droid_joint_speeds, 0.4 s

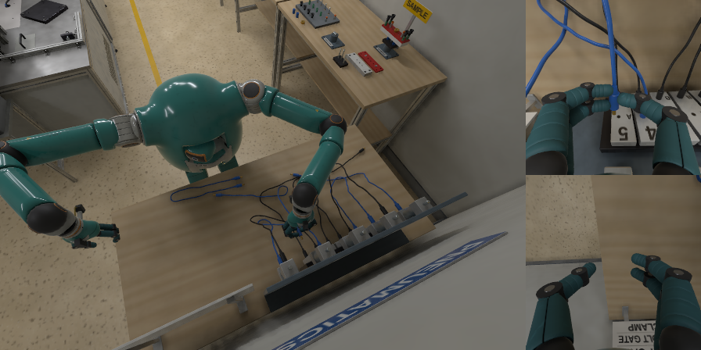R joints -16 104 46 116 108 -95 -58, 345 -421 176, 1 0 -100, 0 100 0, 50, tips 0 -34 146, 12 33 147, -12 33 147. L joints 94 63 -64 96 84 -86 -43, 564 198 118, 21 -3 -98, 12 99 0, 5, tips 0 13 129, 12 -8 130, -12 -10 131. Torso joints 446. Base. Camera 708 -23 974, -42 20 -88, 40 92 2

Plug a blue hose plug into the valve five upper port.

[0.00, 0.00, 0.00, 0.00, 0.00, 0.00, 0.00, 0.60, 0.000, 0.000, 0.000, 0.000, 0.000, 0.000, 0.000, 0.000, 0.000, -0.02, -0.26, -0.06, -0.52, -0.07, 0.07, -0.23, 1.00, 0.000, 0.000, 0.000, 0.000, 0.000, 0.000, 0.000, 0.000, 0.000, 0.000, 0.000, 0.000, 0.000]
